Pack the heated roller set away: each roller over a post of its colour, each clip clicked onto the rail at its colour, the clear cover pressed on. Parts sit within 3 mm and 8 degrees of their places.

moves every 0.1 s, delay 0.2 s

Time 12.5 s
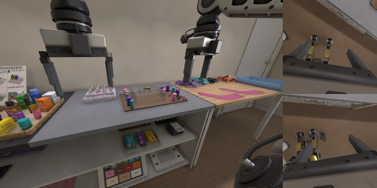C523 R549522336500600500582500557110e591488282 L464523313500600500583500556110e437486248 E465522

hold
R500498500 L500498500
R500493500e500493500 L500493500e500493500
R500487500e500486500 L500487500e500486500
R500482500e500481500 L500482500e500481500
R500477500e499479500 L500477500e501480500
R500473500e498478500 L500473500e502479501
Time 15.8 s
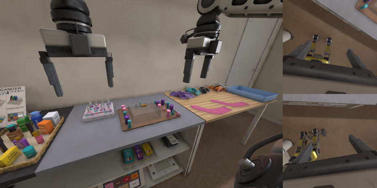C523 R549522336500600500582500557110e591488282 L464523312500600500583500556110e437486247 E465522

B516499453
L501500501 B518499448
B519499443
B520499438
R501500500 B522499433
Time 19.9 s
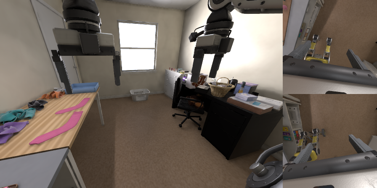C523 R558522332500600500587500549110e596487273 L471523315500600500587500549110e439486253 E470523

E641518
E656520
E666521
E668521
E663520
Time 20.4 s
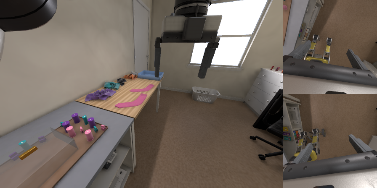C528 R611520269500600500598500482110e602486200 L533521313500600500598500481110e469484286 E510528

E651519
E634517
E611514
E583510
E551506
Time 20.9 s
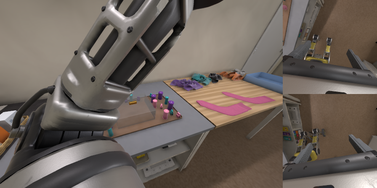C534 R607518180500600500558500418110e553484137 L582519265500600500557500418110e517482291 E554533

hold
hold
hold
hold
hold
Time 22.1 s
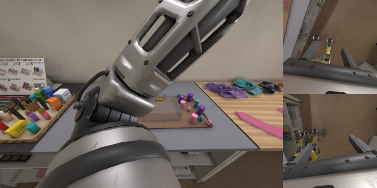C536 R587517150500600500531500405110e523483125 L587524242501600500532500405070e532480292 E571536

L478539532501496499460e484501534
L477538533501496499460e482502532
L477536534501495498476e481503531
L476535536501495498500e480504530
L475533537501495498500e478505529
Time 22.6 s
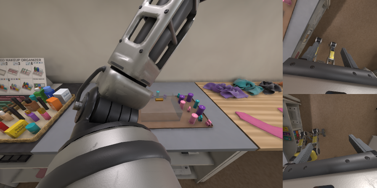C536 R587517150500600500531500405110e523483125 L576545259505600502539500408069e523480311 E571536

L475531537501495498500
L474529539502495498500e479518536
L473527540502495498500e478531545
L473525542502494498500e474541548
L473522542502494498500e467547546
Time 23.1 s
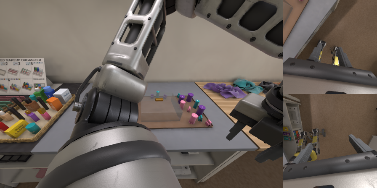C536 R587517150500600500531500405110e523483125 L562565281509599505549500413047e512485329 E571536

L472519543502494498500e459553541
L471517544502494498500e451556534
L471515545503494498500e444557525
L470512546503494498500e438556513
L470508547503494498500
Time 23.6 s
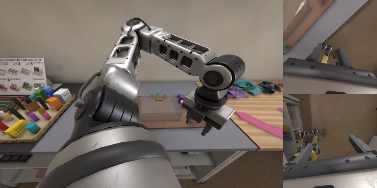C536 R587517150500600500531500405110e523483125 L547577305513599508558499418047e492512353 E571536

L470506547503494498500
L469504547503494498500
L469503547503494498500
L469502548503494499500
L469501548503493499500e462523472
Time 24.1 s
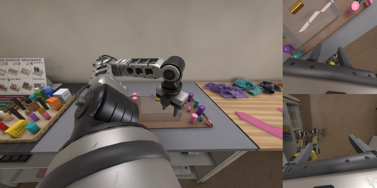C536 R587517150500600500531500405110e523483125 L531582330517598514567499425047e457542352 E571536

L468501548503493499500e467513473
L468503548504494499500e472511474
L469504548503494499500e478511477
L469506548503494498500e485509480
L469508548503494498500e487509482
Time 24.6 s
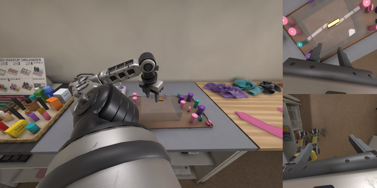C536 R587517150500600500531500405110e523483125 L514583355519596521575500434047e437556337 E571536

L469510547503494499500e491506487
L470513547503494498500e494505490
L471516545503495498500e496505492
L473519542503495499500e498505495
L477521538503495499500e500504498
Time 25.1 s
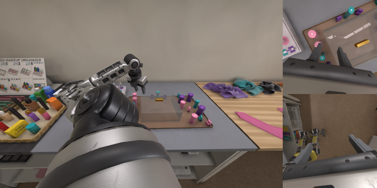C536 R587517150500600500531500405110e523483125 L499588378519595526582500442047e430561328 E571536

L483519529503497499500
L489514519502498499500
L494507510
hold
hold
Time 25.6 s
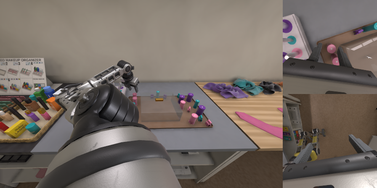C536 R587517150500600500531500405110e523483125 L487599398519593532586500450047e429562327 E571536

L501500500
L502501499
L506503495
L510506491
L507511493
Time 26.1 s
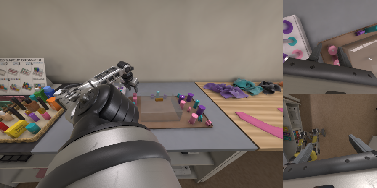C536 R587517150500600500531500405110e523483125 L486599398519593532586500450047e429562327 E571536

L503516497e501506497
L500517500
L500515501
L500511500
L500507499
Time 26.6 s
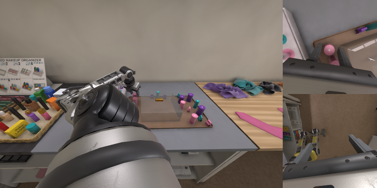C536 R587517150500600500531500405110e523483125 L489606396519593532587500450047e430564326 E571536

L500503500
hold
hold
L500500500500500500460
L500500500500500500460
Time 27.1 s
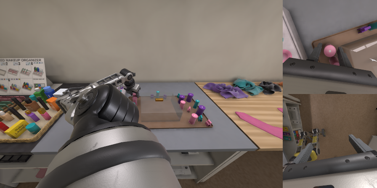C536 R587517150500600500531500405110e523483125 L489609396519593532587500450047e429565325 E571536

L500500500500500500469
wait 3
L500489500500499500500
L499477500500498500500
L496466502500495500500e501495505
L491460505500492500500e503495507
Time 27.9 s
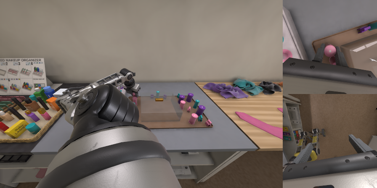C536 R587517150500600500531500405110e523483125 L489608396519593533587500450030e429564326 E571536

L483459509500491500500e502492507
L475461513500491501500e501490507
L468468516500491501500e500492505
L463476519500491500500
L459483522500491500500
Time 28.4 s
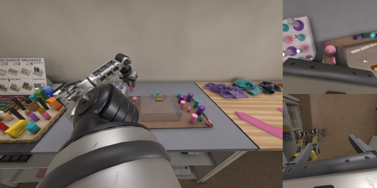C536 R587517150500600500531500405110e523483125 L482587400514593535593500462030e430560329 E571536

L456489522500490500500
L455495522501490501500
L455498523501491501500
L455499524501491501500e504495506
L455501523501490500500
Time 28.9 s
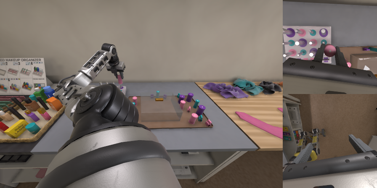C536 R587517150500600500531500405110e523483125 L460578411508593536598500479030e429556330 E571536

L457503521500491500500
L461503520500492501500
L470503516501493501500
L479504511501495501500
L489503505
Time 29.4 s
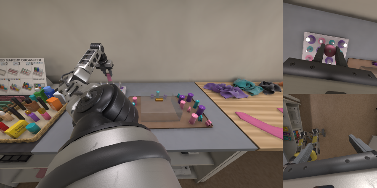C536 R587517150500600500531500405110e523483125 L437579423502593537600499495030e432552335 E571536

L497501501
hold
hold
L498509501
L497518501
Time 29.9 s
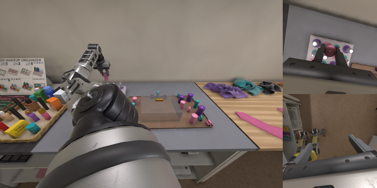C536 R587517150500600500531500405110e523483125 L431580426500593538600500500030e433550336 E571536

L498521500
L499521500
L500523500
L500526499
L500522499
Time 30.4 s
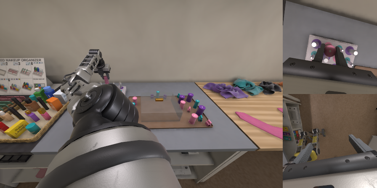C536 R587517150500600500531500405110e523483125 L430589427500593538600500500030e433553335 E571536

L500516499
L501509499
L500505499499500500510
L500502499499500500508
hold
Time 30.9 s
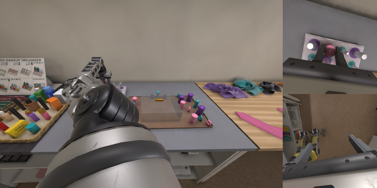C536 R587517150500600500531500405110e523483125 L430599427500592538600500500030e433557334 E571536

hold
hold
hold
L500488500
L501475499
L505464496499500500500
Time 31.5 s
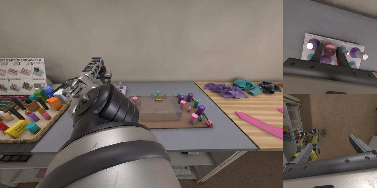C536 R587517150500600500531500405110e523483125 L430600426500593537600500500038e434557334 E571536

L511459490497500500500
L521464479496500500500e494496495
L530474470496500500500e492505490
L535485464496500500500
L539493462496500500500
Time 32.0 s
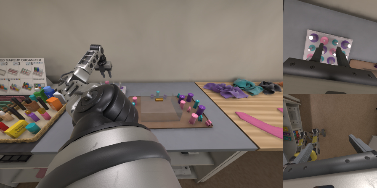C536 R587517150500600500531500405110e523483125 L437580420500594534600500500038e431552334 E571536

L540499461495500499500e491505487
L540502461495500499500e488494487
L539505460495500499500e486483487
L540507460495500499500e489484490
L540510460495500499500e493487494
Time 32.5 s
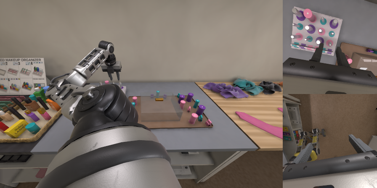C536 R587517150500600500531500405110e523483125 L455577401499596528600501500038e426553327 E571536

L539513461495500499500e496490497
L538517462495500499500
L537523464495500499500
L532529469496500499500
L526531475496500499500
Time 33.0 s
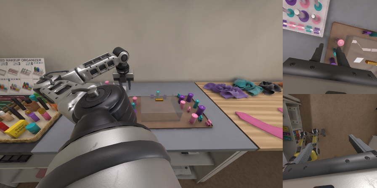C536 R587517150500600500531500405110e523483125 L478584378499598520600501500038e422547324 E571536

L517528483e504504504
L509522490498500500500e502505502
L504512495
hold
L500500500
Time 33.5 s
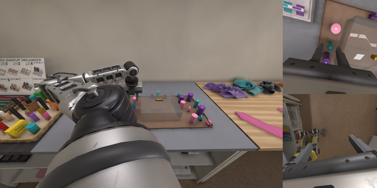C536 R587517150500600500531500405110e523483125 L488598368499599515600501500038e424548326 E571536

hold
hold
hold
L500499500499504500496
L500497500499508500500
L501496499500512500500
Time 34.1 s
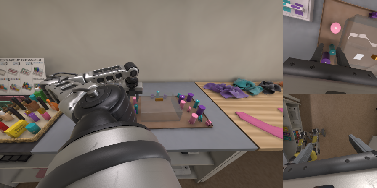C536 R587517150500600500531500405110e523483125 L488598368500599515600500500038e424548326 E571536

L502495499500515500500
L502495498500517500500
L503495497500518500500e499501498
L504496496500518499500
L504498496500518499500
